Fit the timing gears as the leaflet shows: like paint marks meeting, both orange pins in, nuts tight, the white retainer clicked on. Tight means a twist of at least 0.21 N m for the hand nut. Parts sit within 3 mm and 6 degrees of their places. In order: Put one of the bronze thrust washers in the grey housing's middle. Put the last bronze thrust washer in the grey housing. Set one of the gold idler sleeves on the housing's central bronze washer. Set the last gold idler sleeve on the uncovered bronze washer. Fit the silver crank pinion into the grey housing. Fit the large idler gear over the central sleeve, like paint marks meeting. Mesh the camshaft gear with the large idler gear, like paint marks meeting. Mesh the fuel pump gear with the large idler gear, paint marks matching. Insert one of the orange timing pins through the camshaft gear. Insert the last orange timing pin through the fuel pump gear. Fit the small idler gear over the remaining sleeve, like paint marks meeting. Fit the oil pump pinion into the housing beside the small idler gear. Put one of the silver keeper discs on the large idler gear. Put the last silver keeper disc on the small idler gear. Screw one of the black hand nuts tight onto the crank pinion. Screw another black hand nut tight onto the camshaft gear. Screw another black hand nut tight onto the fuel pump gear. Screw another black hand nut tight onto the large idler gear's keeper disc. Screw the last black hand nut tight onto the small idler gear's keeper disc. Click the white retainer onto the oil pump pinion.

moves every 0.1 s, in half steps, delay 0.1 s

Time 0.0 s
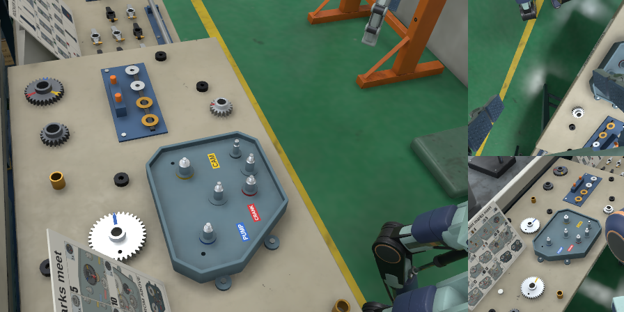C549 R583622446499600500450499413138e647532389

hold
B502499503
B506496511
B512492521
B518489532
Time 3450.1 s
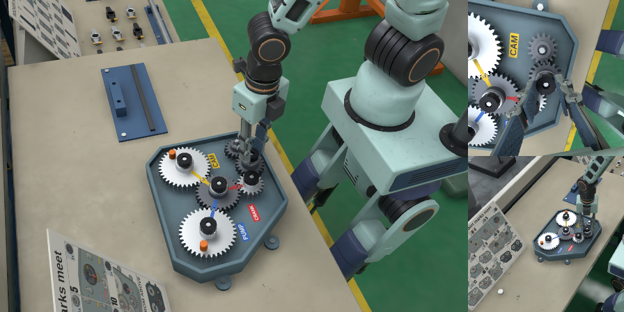C549 R524679410500600500572500570031e570535416

hold
hold
hold
hold
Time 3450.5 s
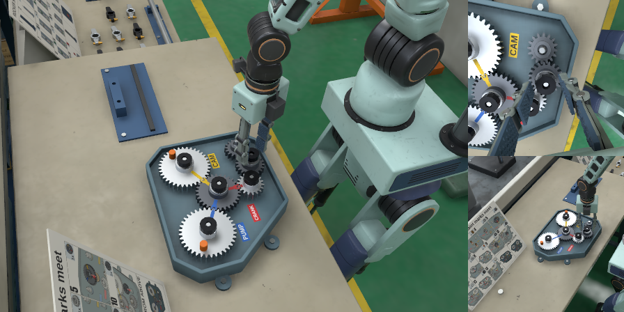C549 R524679410500600500572500570044e570535416

hold
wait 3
R500500500500500500478
hold
hold
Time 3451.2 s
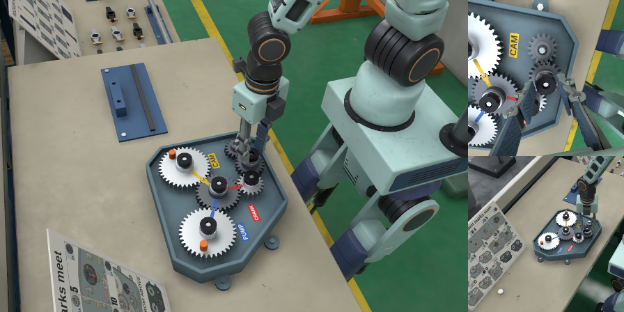C549 R524679410500600500572500570034e570535416

hold
hold
hold
hold
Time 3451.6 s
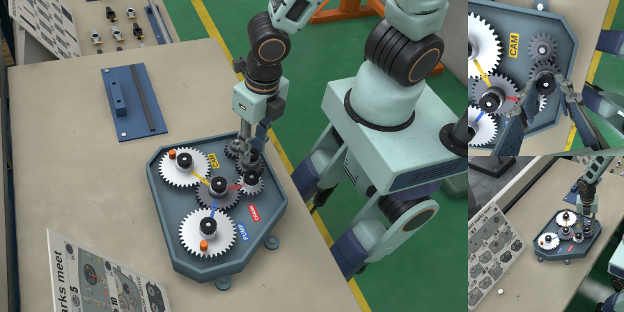C549 R524679410500600500572500570031e570535416

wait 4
R500500500500500500514
R500500500500500500509
hold
hold
hold
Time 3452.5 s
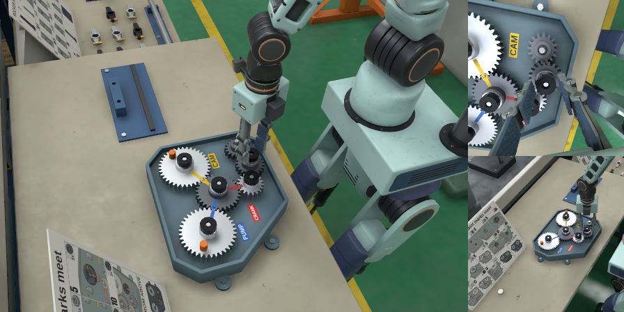C549 R524679410500600500572500570040e570535416

hold
hold
hold
R500500500500500500478
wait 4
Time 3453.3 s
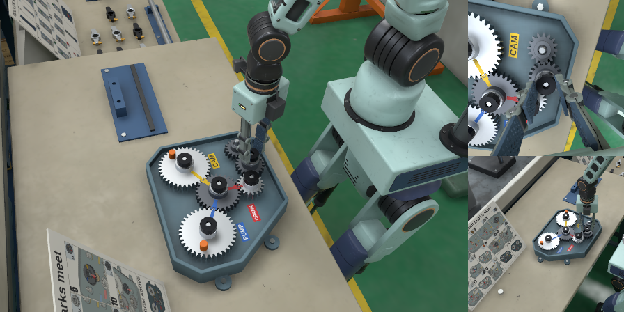C549 R524679410500600500572500570032e570535416

hold
hold
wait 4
R500500500500500500515
R500500500500500500509
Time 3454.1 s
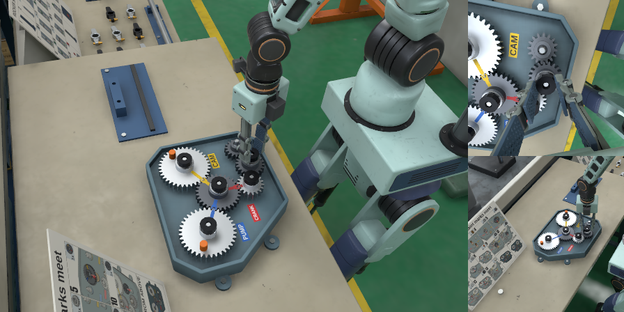C549 R524679410500600500572500570031e570535416

hold
hold
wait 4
R500500500500500500478
hold
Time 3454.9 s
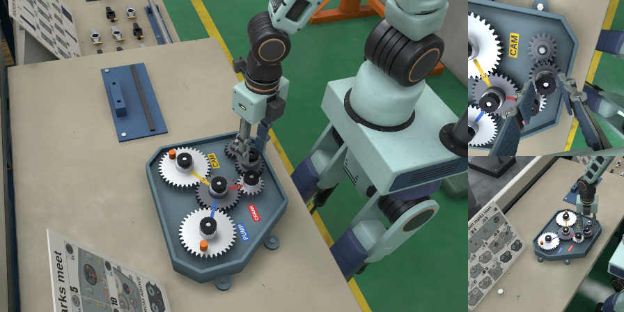C549 R524679410500600500572500570040e570535416

hold
hold
hold
hold
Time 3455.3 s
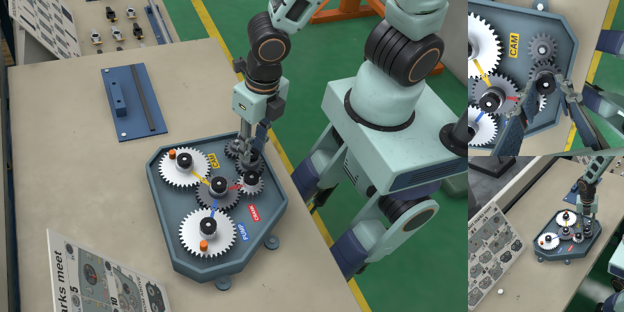C549 R524679410500600500572500570032e570535416

hold
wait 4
R500500500500500500515
R500500500500500500509
hold
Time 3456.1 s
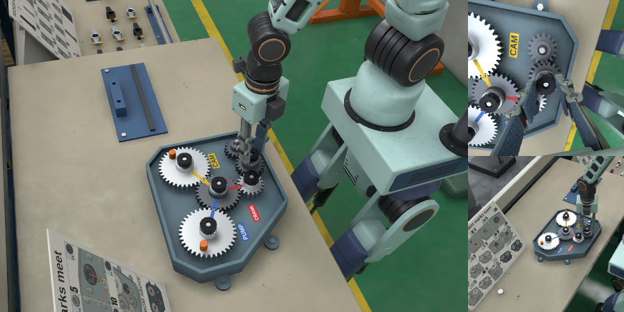C549 R524679410500600500572500570036e570535416

hold
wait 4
R500500500500500500478
hold
hold
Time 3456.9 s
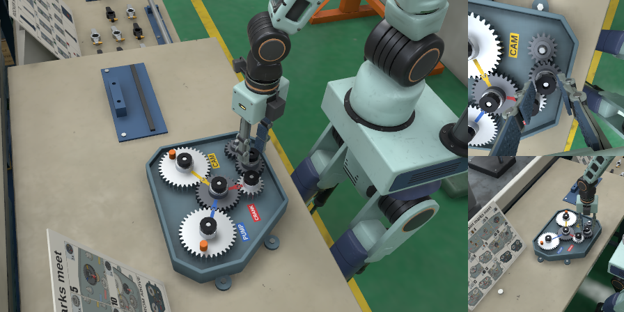C549 R524679410500600500572500570036e570535416

hold
hold
hold
hold
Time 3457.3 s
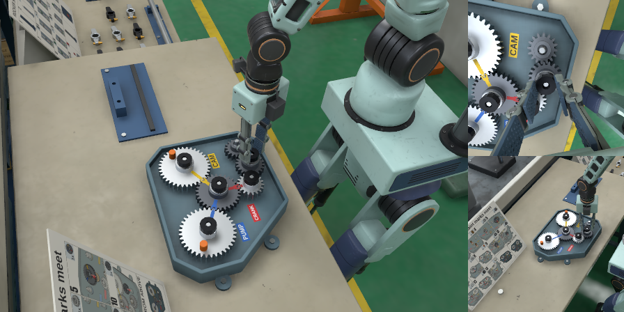C549 R524679410500600500572500570031e570535416

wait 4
R500500500500500500514
R500500500500500500509
hold
hold
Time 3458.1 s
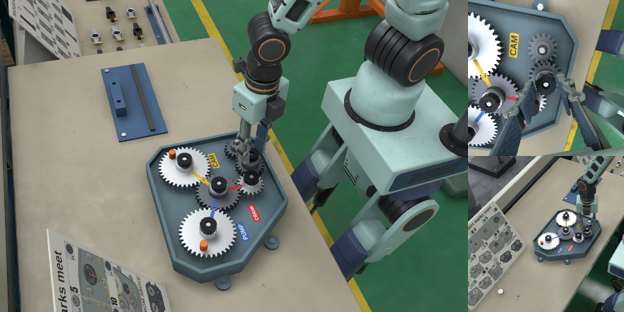C549 R524679410500600500572500570041e570535416

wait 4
R500500500500500500478
hold
hold
hold
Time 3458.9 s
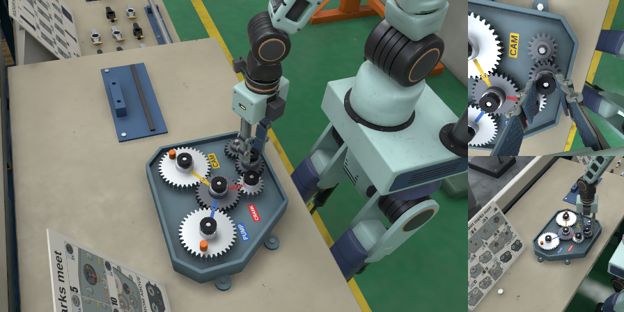C549 R524679410500600500572500570032e570535416

hold
hold
hold
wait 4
R500500500500500500515
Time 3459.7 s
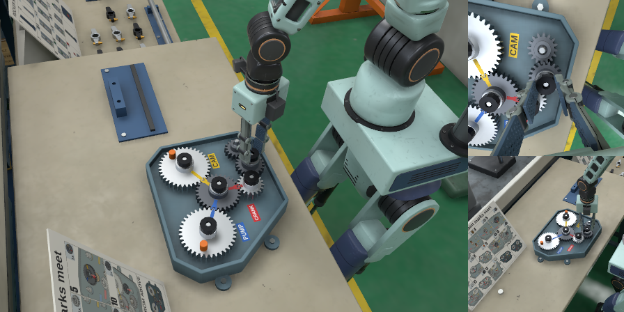C549 R524679410500600500572500570031e570535416

R500500500500500500509
hold
hold
hold
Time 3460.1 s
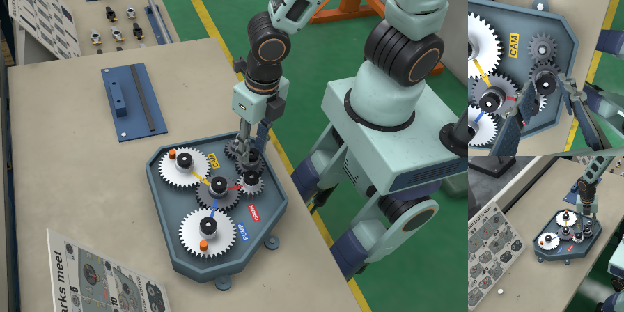C549 R524679410500600500572500570040e570535416

hold
hold
hold
R500500500500500500478
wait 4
